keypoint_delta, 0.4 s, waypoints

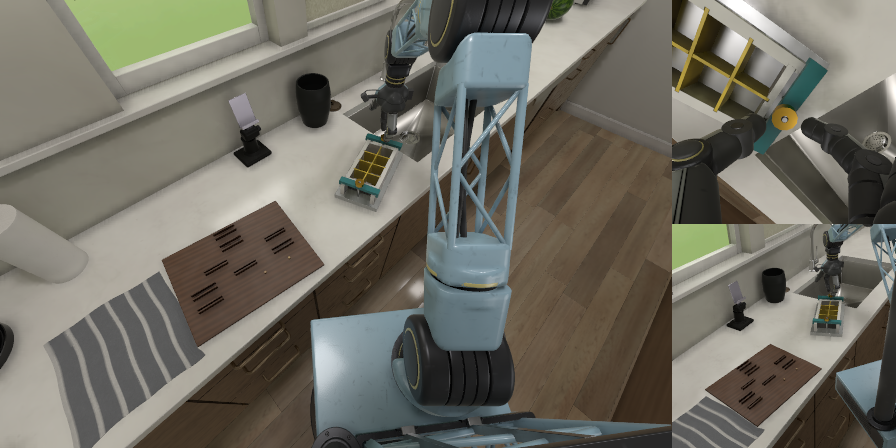R 179 642 833, -1 100 1, -10 -1 100, 35, tips 0 -31 176, 30 124 158, 0 28 178, -30 125 157. Camera 1675, 0 83 56, 100 0 0

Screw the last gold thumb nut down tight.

R500520501500500495499500504t500500500i500501499m500500500r500501500
